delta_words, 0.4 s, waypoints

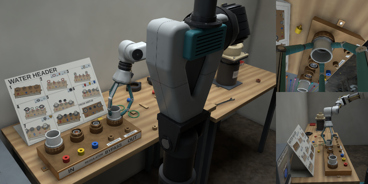R -98 687 1100, -22 95 -23, 54 -7 -84, 52, tips 0 -32 199, 28 17 199, -28 16 199. Base. Camera 787, 1 47 88, 100 -1 0

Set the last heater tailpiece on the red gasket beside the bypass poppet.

R down 1 away 1 tipaway 0 open 4t500498500i502501500m499500500 B500500500
